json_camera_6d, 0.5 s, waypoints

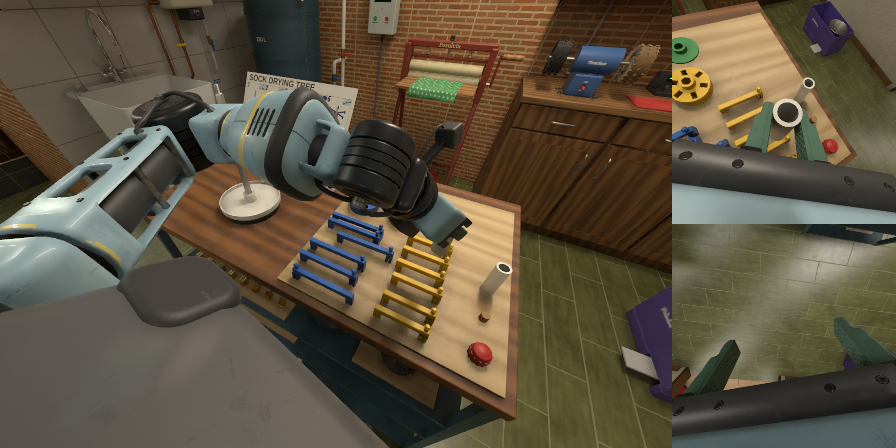R 466 250 33, 0 72 70, 15 -69 71, 110. L 183 3 392, 69 30 65, 37 63 -68, 26. Base. Head 39 44. Camera 1285, 0 -72 -69
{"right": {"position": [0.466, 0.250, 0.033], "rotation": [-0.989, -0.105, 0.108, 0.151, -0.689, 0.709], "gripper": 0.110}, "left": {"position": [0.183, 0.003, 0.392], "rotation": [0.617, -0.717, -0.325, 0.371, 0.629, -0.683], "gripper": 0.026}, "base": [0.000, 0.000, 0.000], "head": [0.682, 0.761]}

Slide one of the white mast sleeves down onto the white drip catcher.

{"right": {"position": [0.466, 0.250, 0.032], "rotation": [-0.989, -0.105, 0.108, 0.151, -0.689, 0.709], "gripper": 0.110}, "left": {"position": [0.089, -0.081, 0.401], "rotation": [0.576, -0.781, -0.241, 0.521, 0.578, -0.628], "gripper": 0.000}, "base": [0.000, 0.000, 0.000], "head": [0.680, 0.760]}
